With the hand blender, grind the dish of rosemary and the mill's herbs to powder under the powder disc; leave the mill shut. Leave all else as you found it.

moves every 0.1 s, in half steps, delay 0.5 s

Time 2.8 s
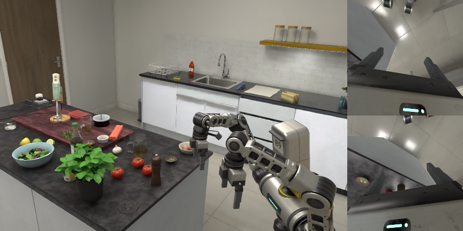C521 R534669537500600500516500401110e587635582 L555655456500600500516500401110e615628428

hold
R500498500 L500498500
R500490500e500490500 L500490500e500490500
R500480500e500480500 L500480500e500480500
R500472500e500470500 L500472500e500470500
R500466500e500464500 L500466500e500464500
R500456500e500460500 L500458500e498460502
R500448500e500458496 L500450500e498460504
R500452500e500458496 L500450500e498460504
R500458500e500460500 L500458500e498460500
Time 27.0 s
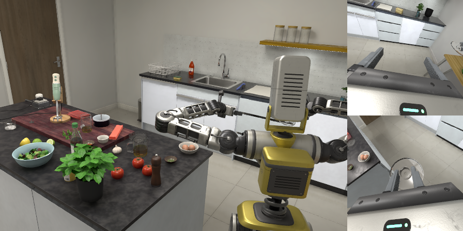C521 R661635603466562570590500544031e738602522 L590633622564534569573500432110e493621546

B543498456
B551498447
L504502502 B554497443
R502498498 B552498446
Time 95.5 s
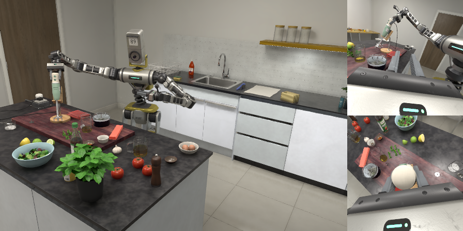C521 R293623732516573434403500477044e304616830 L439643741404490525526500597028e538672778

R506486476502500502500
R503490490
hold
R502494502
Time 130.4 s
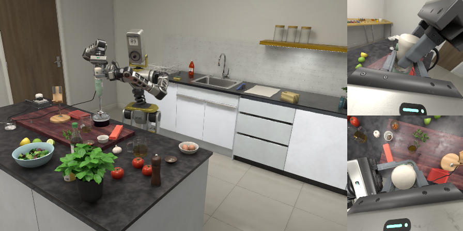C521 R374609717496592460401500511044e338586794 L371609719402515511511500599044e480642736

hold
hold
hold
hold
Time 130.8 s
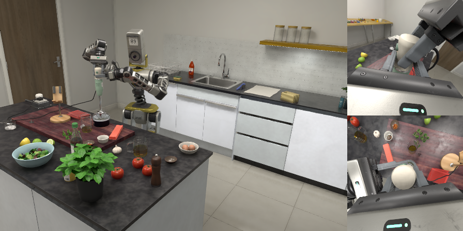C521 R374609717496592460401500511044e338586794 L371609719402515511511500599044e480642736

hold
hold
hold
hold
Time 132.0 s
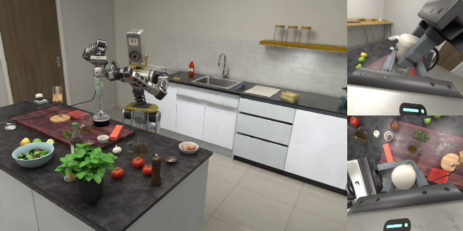C521 R374609717496592460401500511044e338586794 L371609719402515511511500599044e480642736

hold
hold
hold
hold
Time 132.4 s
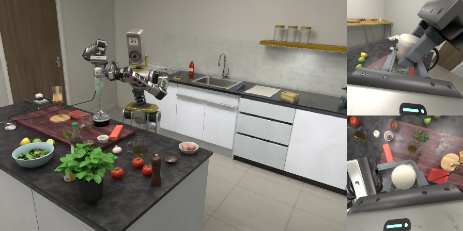C521 R374609717496592460401500511044e338586794 L371609719402515511511500599044e480642736

hold
hold
hold
hold
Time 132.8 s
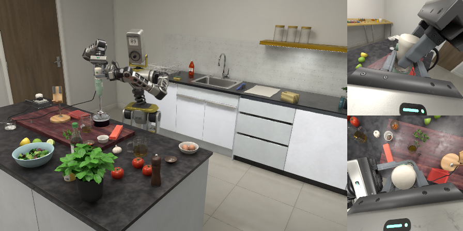C521 R374609717496592460401500511044e338586794 L371609719402515511511500599044e480642736

hold
hold
hold
hold
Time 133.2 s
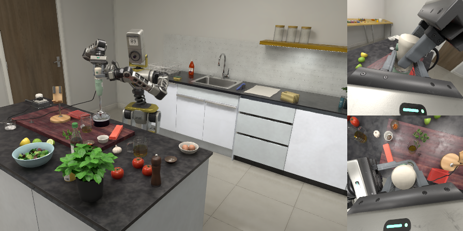C521 R374609717496592460401500511044e338586794 L371609719402515511511500599044e480642736

hold
hold
hold
hold
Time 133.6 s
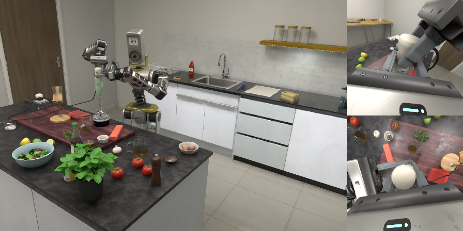C521 R374609717496592460401500511044e338586794 L371609719402515511511500599044e480642736

hold
hold
hold
hold
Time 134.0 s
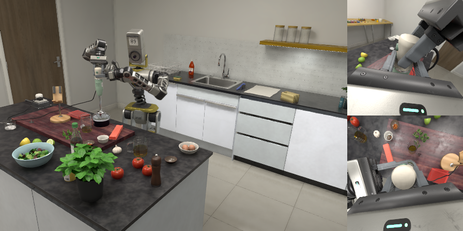C521 R374609717496592460401500511044e338586794 L371609719402515511511500599044e480642736

hold
hold
hold
hold
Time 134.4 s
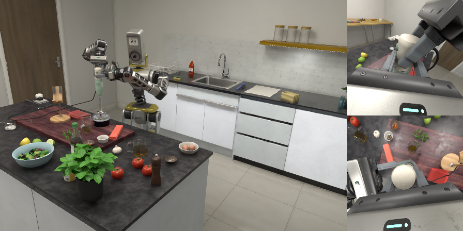C521 R374609717496592460401500511044e338586794 L371609719402515511511500599044e480642736

hold
hold
hold
hold
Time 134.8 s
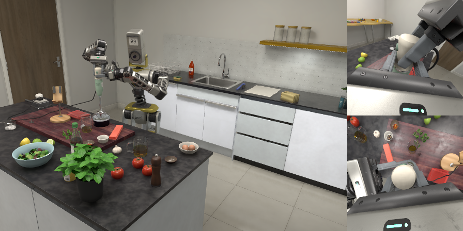C521 R374609717496592460401500511044e338586794 L371609719402515511511500599044e480642736

hold
hold
hold
hold
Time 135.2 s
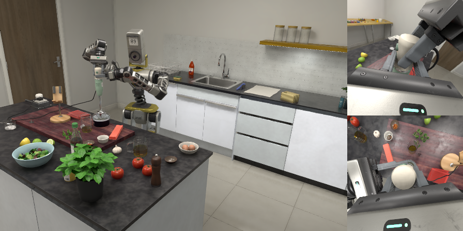C521 R374609717496592460401500511044e338586794 L371609719402515511511500599044e480642736

hold
hold
hold
hold
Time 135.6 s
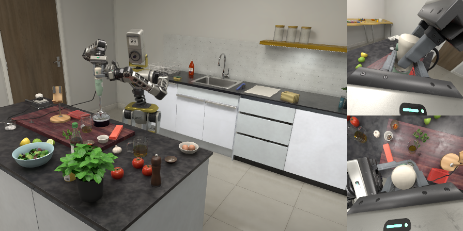C521 R374609717496592460401500511044e338586794 L371609719402515511511500599044e480642736

hold
hold
hold
hold
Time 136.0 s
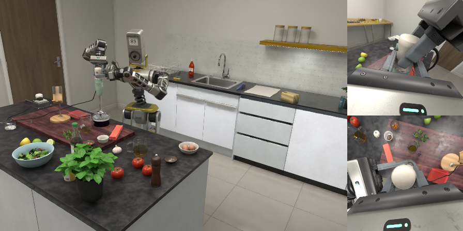C521 R374609717496592460401500511044e338586794 L371609719402515511511500599044e480642736

hold
hold
hold
hold
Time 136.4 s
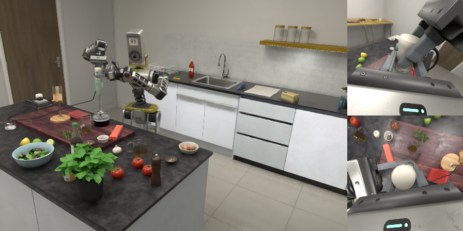C521 R374609717496592460401500511044e338586794 L371609719402515511511500599044e480642736

L500500500500500500500
hold
hold
hold
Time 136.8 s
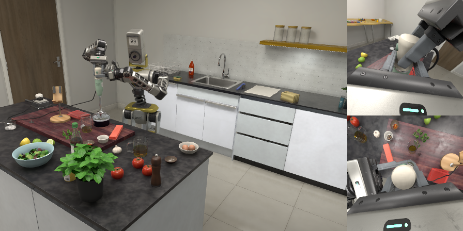C521 R374609717496592460401500511044e338586794 L371609719402515511511500599044e480642736

hold
L500500500500500500524
hold
hold
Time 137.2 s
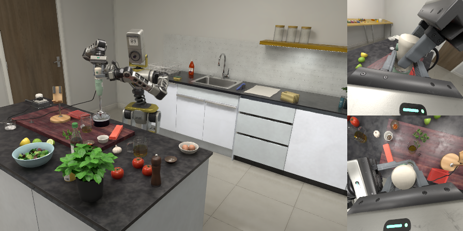C521 R374609717496592460401500511044e338586794 L371609719402515511511500599044e480642736

hold
L508498497
L527496494
L547496492
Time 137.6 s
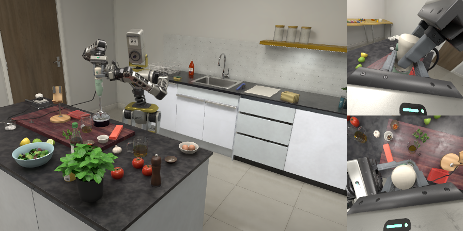C521 R374609717496592460401500511044e338586794 L371609719402515511511500599056e480642736

L563498491
L563500493500500500500
L551498494
L532500497500500500500
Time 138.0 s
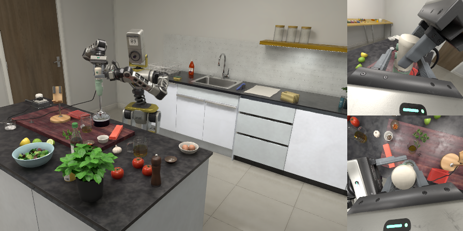C521 R374609717496592460401500511044e338586794 L372609719402515511511500599068e480642736

hold
L502500500
hold
hold
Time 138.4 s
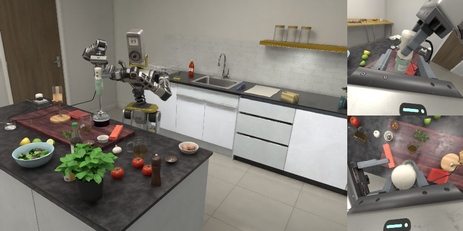C521 R374609717496592460401500510044e338586794 L384608717402515511511500599068e490644737

hold
hold
hold
hold
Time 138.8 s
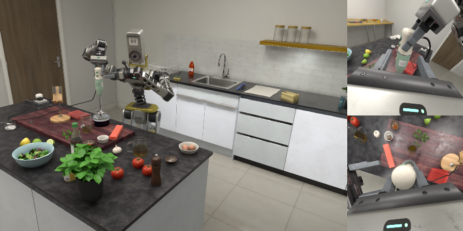C521 R374609717496592460401500510044e338586794 L388608717402515510511500599068e493645737

R500500500 L506514498500500496500
R500492500 L514528497499500488500
R500478500 L524544496497500482500
R500462502 L530554498496500476500
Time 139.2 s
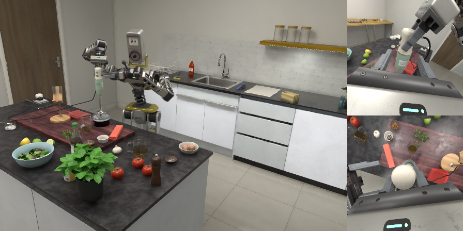C521 R374609717496592460401500510044e338586794 L388608717402515511511500599068e493645737

R494454505498500500500 L538566497496500472500
R482456505496498500500 L541574495496500470503
R458466501496494500500 L541578495497500468500
R438478501496492500500 L543576495497500466500
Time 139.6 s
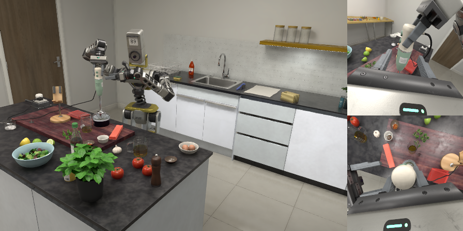C521 R374609717496592461401500510044e338586794 L390611716402519510511500599068e494645737

R418490501494492500500 L541568495498500470500
R406498500494490500500 L534560497498500474500
R402504500494488500500 L526548498498502480500
R404504500494486500500 L518532499497502486500
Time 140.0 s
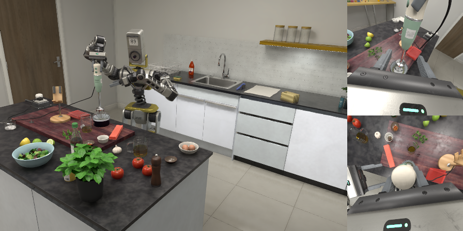C521 R372601717496592461400500510044e341584794 L398625715408539509510500599072e501644738

R404508502494488500500 L510516499499500492500
R406512502494488500500
R406518502494488500500
R408522501494488500500
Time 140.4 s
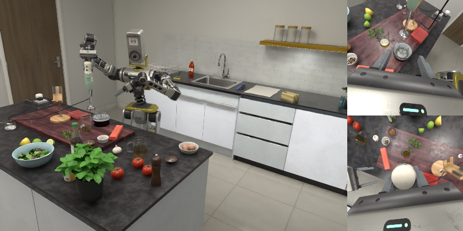C521 R354600716499590457400501503044e332587798 L406641714420559508510500599071e506644740

R408526501494488500500 L502498502
R409526503494488500500
R415524503496490502500
R426520502496490502500
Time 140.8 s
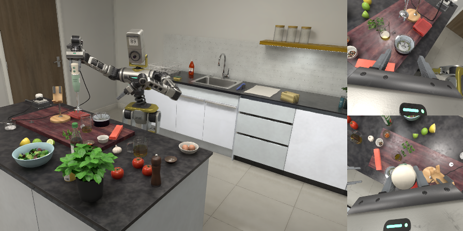C521 R330604716505588453400501492044e322595803 L409645714424564508511500599071e507643740

R446514500496492500500
R464508501496494500500
R484500503
R496496502
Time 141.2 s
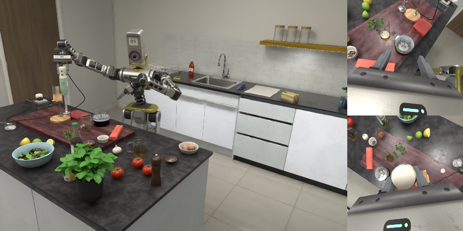C521 R311610716509587451401501484044e318600804 L409645714424564508511500599071e507643740

R500492502
R502492502
hold
hold
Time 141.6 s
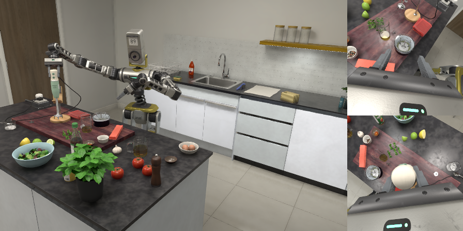C521 R298615716512585449402500478044e318603801 L409645714424564508511500599071e507643740

R502494502498500500500
hold
L502500502
L502500504
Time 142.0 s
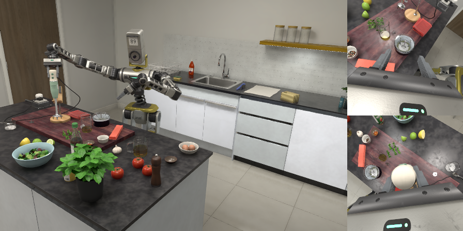C521 R297615716512585449403500478044e319603801 L409645714424564508511500599071e507643740

hold
L502498502
hold
hold
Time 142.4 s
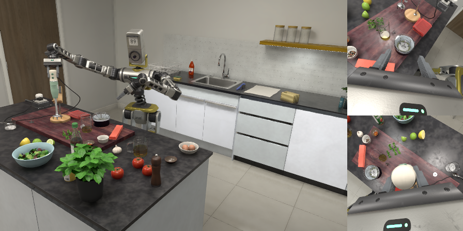C521 R297615716512585449403500478044e318603801 L409645714424564508511500599071e507643740

R501494508
R499496514496500500500
R496498522
R496500528496498500500
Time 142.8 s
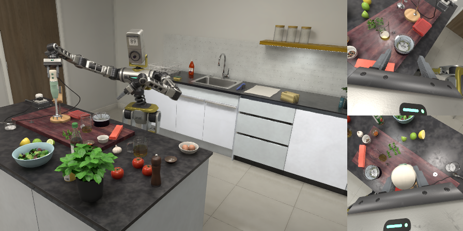C521 R297615716512585449403500478044e318603801 L409645714424564508511500599071e507644740

R495502532494498500500e472510546
R495504534490500497500e469516556
R493506538486500497500
R493508538484500497500
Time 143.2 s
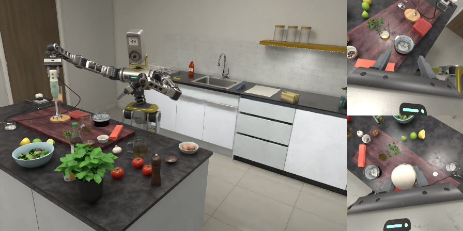C521 R297615717512585448403500478044e317604803 L409645714424564508511500599071e507643740

R493510536482500495500
R493510536480498494500
R495508534480498496500 L502500500
R496510530480500496500
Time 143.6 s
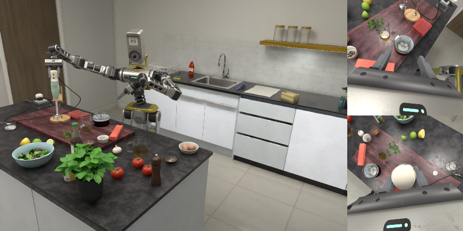C521 R296617723513582445403500477044e310607813 L409645714424564508511500599071e507644740

R496510522482500495500
R497508516486500497500
R499506510490500499500
R502506506
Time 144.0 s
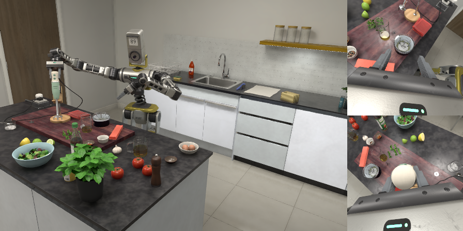C521 R293621732516573433403500477044e303617830 L409645714424564508511500599071e507644740

R502502504494500498500
R502502502
hold
hold
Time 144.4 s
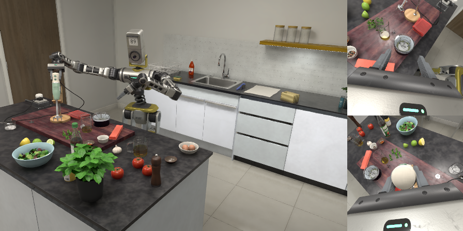C521 R292624736517565426403500477044e302622837 L409645714424564508511500599071e507644740

R502496502
hold
hold
hold
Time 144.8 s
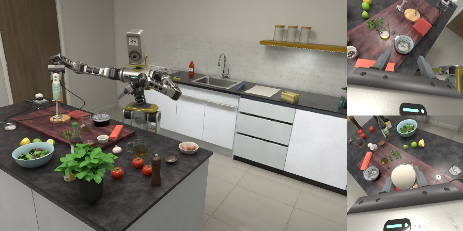C521 R292626737517562424403500477044e302624840 L409645714424564508511500599071e507644740

hold
hold
hold
hold
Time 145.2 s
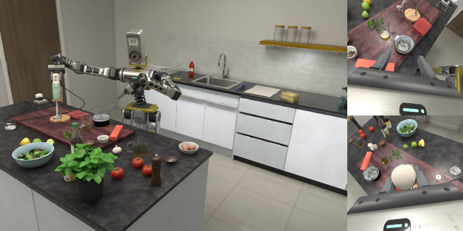C521 R292626737518563424403500477044e302624840 L409645714424564508511500599071e507644740

R502498502500500500534
hold
R500502502
hold
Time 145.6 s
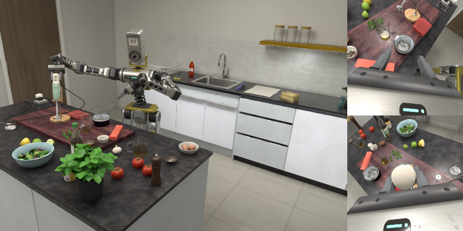C521 R292626737518563424403500477044e302624840 L409645714424564508511500599071e507644740

R498502500
R498490506
R497474512
R494456522
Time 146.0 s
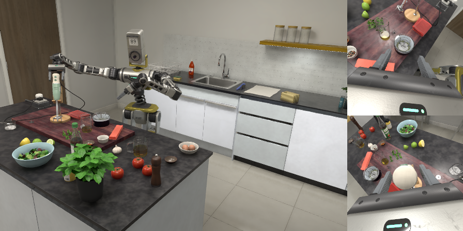C521 R293625737517562424403500477078e302624840 L409645714424564508511500599071e507644740

R494442530
R493436534
R493440532
R494454524
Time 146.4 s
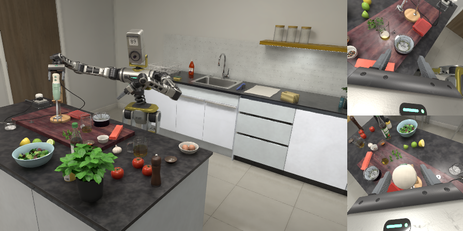C521 R292624737518563424403500477078e302623840 L409645714424564508511500599071e507644740

R495468516
R497484508
R500494504
R500498500
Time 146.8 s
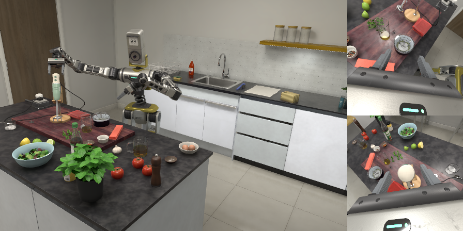C521 R291613743518562424403500477078e302621840 L409645714424564508511500599071e507644740

hold
hold
hold
hold
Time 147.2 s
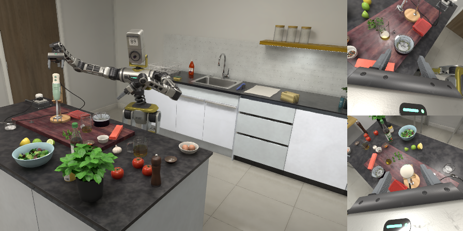C521 R290605747518563424403500477078e303618838 L409645714424564508511500599071e507644740

hold
R498502498
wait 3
R518498501
R540498503
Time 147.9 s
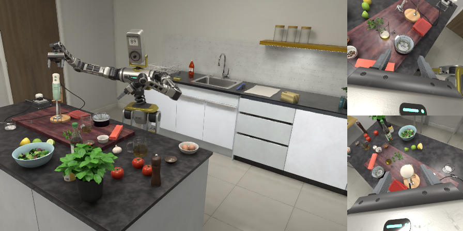C521 R290605747518563424403500477078e303618838 L409645714424564508511500599071e507644740

R562496507
R578494508
R586494509
R584494509
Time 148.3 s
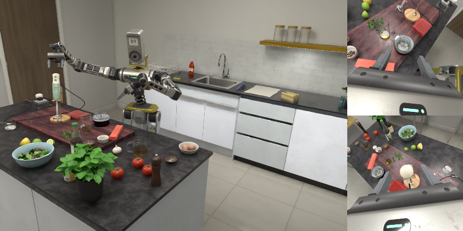C521 R290605747518563424403500477078e303618838 L409645714424564508511500599071e507644740

R566496505
R546496504
R524498502
R508500501500498500500
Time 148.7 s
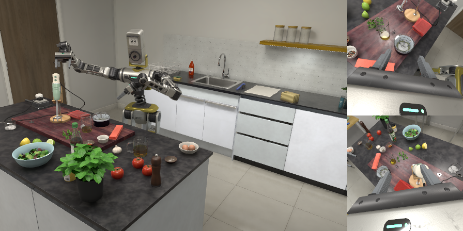C521 R305604748517563424403500478078e302620841 L409645714424564508511500599071e507644740

R502500500
hold
hold
hold
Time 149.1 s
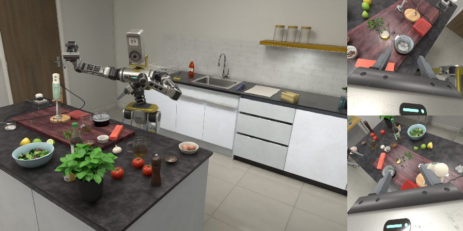C521 R318603749517563424403500478078e302620842 L409645714424564508511500599071e507644740

hold
hold
hold
hold
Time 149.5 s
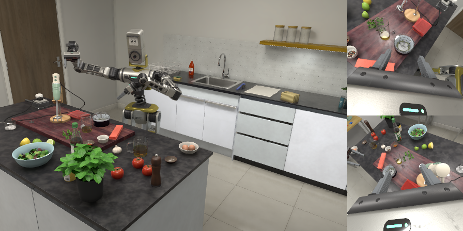C521 R318603750518562424403500477078e302620842 L409645714424564508511500599071e507644740

hold
hold
hold
hold
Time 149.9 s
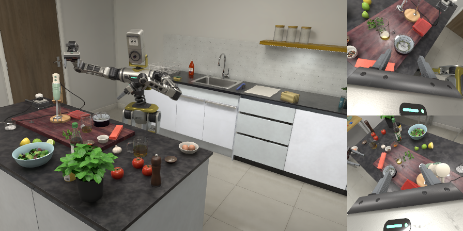C521 R318603750518563424403500477078e302620842 L409645714424564508511500599071e507644740

hold
hold
hold
hold
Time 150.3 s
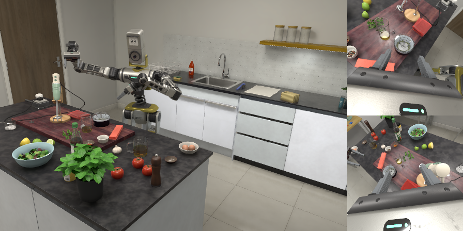C521 R318603750518563424403500477078e302620842 L409645714424564508511500599071e507644740

done
